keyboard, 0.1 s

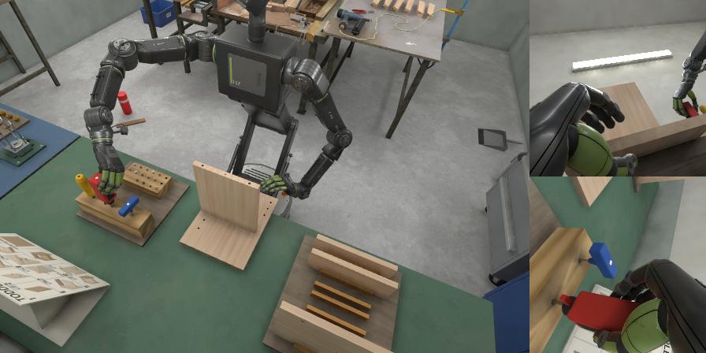R -478 789 584, -41 73 -54, 84 8 -53, 38, tips 21 17 125, 21 69 126, 4 70 126, -13 71 122, -28 68 110. L 49 974 736, -89 0 -46, 1 100 -1, 42, tips 15 -18 124, 21 -75 125, 4 -76 125, -13 -75 121, -28 -77 109. Base. Camera 1778, 4 77 64, 100 -6 0

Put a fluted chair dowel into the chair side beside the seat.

R> x15 thumb 1 -8 2 index 0 4 1 middle 0 4 1 ring 0 1 1
